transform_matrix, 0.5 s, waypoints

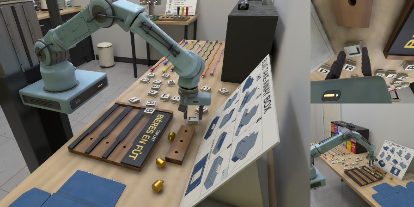R 702 -61 28, -1 0 -100, -96 -29 0, 42. Base. Camera 868 -736 473, -34 80 -49, 93 38 -4
matrix: 0.290 -0.957 -0.005 0.702 -0.957 -0.290 0.003 -0.061 -0.004 0.004 -1.000 0.028; gripper: 0.042
base: 0.000 0.000 0.000

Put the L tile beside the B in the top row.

matrix: 0.295 -0.956 -0.007 0.702 -0.956 -0.295 -0.003 -0.062 0.000 0.008 -1.000 0.022; gripper: 0.002
base: 0.000 0.001 0.000
